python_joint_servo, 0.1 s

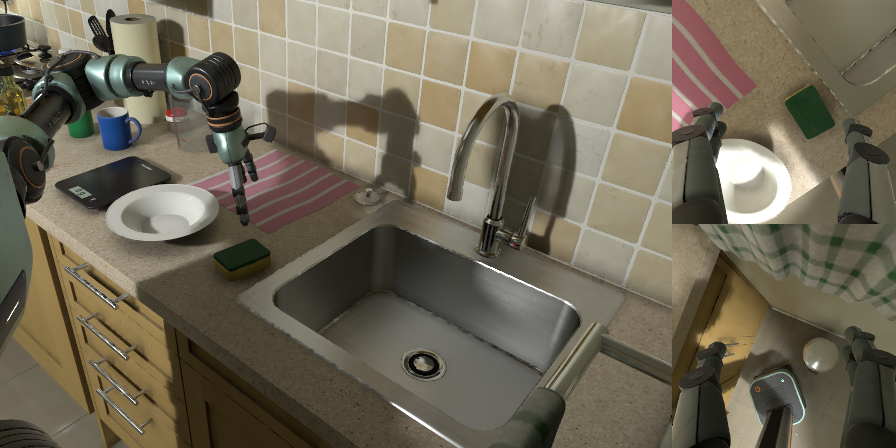R joints 13 109 134 -86 69 -25, 434 -362 1075, 43 -4 -90, -31 -94 -11, 126, tips 0 -75 146, 12 74 147, -12 74 147. L joints 14 95 123 -86 92 -58, 413 423 1042, 18 4 -98, 0 -100 -5, 126, tips 0 75 145, 12 -74 147, -12 -74 147. Torso joints 633. Camera 487 -562 1593, 9 84 -53, 100 -8 3
right.servo_j([0.234, 1.905, 2.336, -1.508, 1.211, -0.438])
right.gripper.move(0.126)
right.move_thumb(0.000, -0.075, 0.146)
right.move_index(0.012, 0.074, 0.147)
right.move_middle(-0.012, 0.074, 0.147)
left.servo_j([0.249, 1.651, 2.143, -1.508, 1.605, -1.013])
left.gripper.move(0.126)
left.move_thumb(0.000, 0.075, 0.145)
left.move_index(0.012, -0.074, 0.147)
left.move_middle(-0.012, -0.074, 0.147)
torso.move(0.633)

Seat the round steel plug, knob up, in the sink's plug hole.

right.servo_j([0.233, 1.903, 2.338, -1.511, 1.212, -0.436])
left.servo_j([0.328, 1.475, 2.108, -1.684, 1.727, -1.035])
